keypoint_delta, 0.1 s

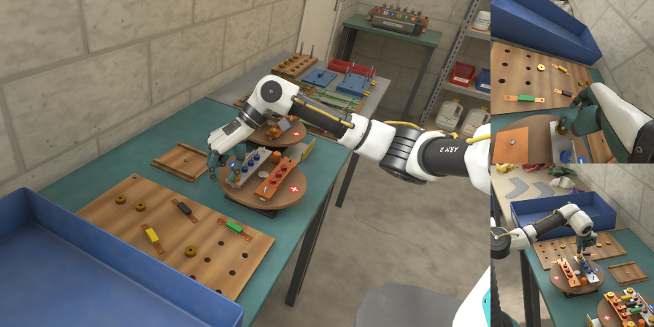R 11 514 697, 0 100 -1, -90 -1 -44, 7, tips 28 35 122, 15 70 126, 7 44 74, -10 40 65, -22 39 59. Base. Camera 598, 7 56 82, 99 -12 0

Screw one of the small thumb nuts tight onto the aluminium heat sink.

R511501509507500507494500499t479492502i500499500m500500500l501500500 B500500500
